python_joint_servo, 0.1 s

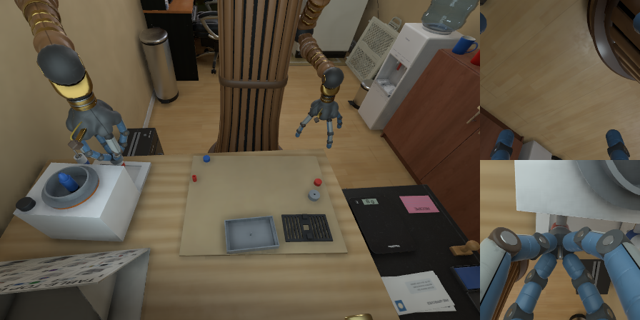R joints 81 81 -104 111 76 -80 164, 556 -485 957, 0 0 -100, -66 -75 0, 18, tips 0 -19 179, 18 0 179, -1 19 179, -19 -1 179. L joints 0 -46 9 138 0 -92 95, 201 323 752, 0 11 -99, 20 -97 -10, 195, tips 0 110 179, 110 0 179, 0 -110 179, -110 0 179. Torso joints 421. Base. Camera 1036 -111 1492, -65 4 -76, 1 100 4
right.servo_j([1.406, 1.421, -1.820, 1.941, 1.333, -1.396, 2.863])
right.gripper.move(0.018)
right.move_thumb(0.000, -0.019, 0.179)
right.move_index(0.018, 0.000, 0.179)
right.move_middle(-0.001, 0.019, 0.179)
right.move_ring(-0.019, -0.001, 0.179)
left.servo_j([0.008, -0.796, 0.149, 2.402, 0.002, -1.602, 1.664])
left.gripper.move(0.195)
left.move_thumb(0.000, 0.110, 0.179)
left.move_index(0.110, 0.000, 0.179)
left.move_middle(0.000, -0.110, 0.179)
left.move_ring(-0.110, 0.000, 0.179)
torso.move(0.421)
base.move(0.000, 0.000, 0.000)

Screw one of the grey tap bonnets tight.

right.servo_j([1.406, 1.438, -1.820, 1.948, 1.348, -1.390, 2.758])
right.gripper.move(0.025)
right.move_thumb(0.000, -0.024, 0.179)
right.move_index(0.027, 0.001, 0.180)
right.move_middle(0.000, 0.025, 0.179)
right.move_ring(-0.026, -0.001, 0.180)
left.servo_j([0.008, -0.797, 0.150, 2.404, 0.003, -1.602, 1.663])
